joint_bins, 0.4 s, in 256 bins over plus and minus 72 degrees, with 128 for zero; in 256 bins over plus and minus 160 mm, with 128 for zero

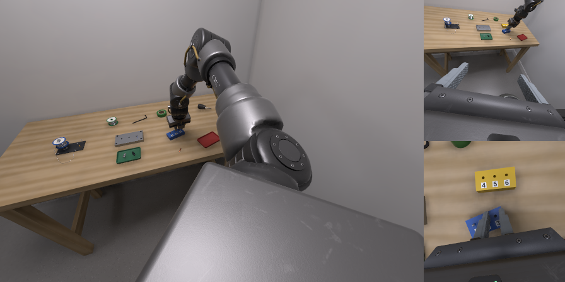R joints -66 128 7 82 -20 -4 -16, 539 -669 37, 34 -30 -89, -66 -75 0, 21. L joints 80 44 -55 140 -61 -6 -66, 426 64 318, 25 -80 -55, -95 -31 1, 110. Torso joints 745. Camera 84 -76 625, 29 -67 -69, -92 -39 0

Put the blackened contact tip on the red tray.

128 129 127 128 129 128 129 39 128 128 128 128 128 128 127 255 127
